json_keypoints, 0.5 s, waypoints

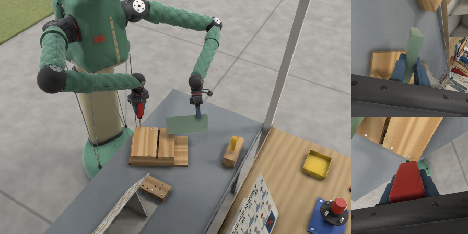R 508 -10 249, -1 0 -100, 6 -100 0, 42. L 699 273 181, 61 -33 -72, 61 -38 69, 18. Base. Camera 1763 -688 1612, -57 42 -71, 58 81 2
{"right": {"points": [508.9, -10.0, 368.7, 506.0, 20.9, 248.8, 509.8, -40.8, 248.7]}, "left": {"points": [625.6, 313.2, 267.4, 710.2, 266.3, 194.0, 687.2, 280.4, 168.0]}, "base": [0.0, 0.0, 0.000]}

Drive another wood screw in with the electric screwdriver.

{"right": {"points": [603.9, -53.8, 394.4, 611.5, -29.0, 274.4, 598.0, -79.1, 274.4]}, "left": {"points": [623.0, 313.3, 269.3, 702.4, 269.1, 190.3, 690.2, 276.6, 176.4]}}
